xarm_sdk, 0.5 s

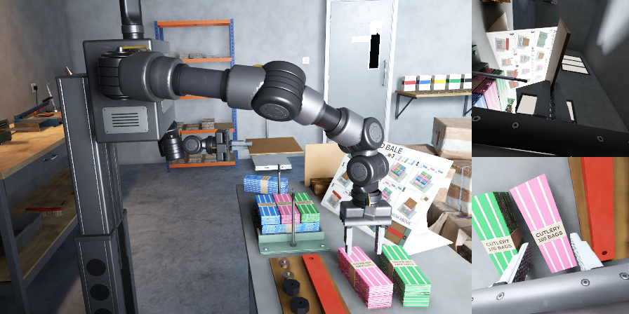R 636 -355 102, 1 0 -100, -100 4 -1, 62. L 393 170 247, 99 -16 -1, 0 -6 100, 3. Base. Camera 308 -1191 583, 3 96 -27, 100 -4 -3
right.set_servo_cartesian([636.0, -354.8, 101.6, -179.7, -0.1, -92.1])
right.set_gripper_position(477)
left.set_servo_cartesian([392.9, 170.2, 247.2, 90.6, -3.3, 80.5])
left.set_gripper_position(26)
base.move(0.0, 0.0, 0.0)

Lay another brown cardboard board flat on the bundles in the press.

right.set_servo_cartesian([636.5, -355.3, 101.2, -179.7, 0.0, -92.1])
left.set_servo_cartesian([390.7, 36.2, 225.6, 89.8, 0.0, 80.2])
left.set_gripper_position(3)
base.move(-0.1, 0.0, 0.0)
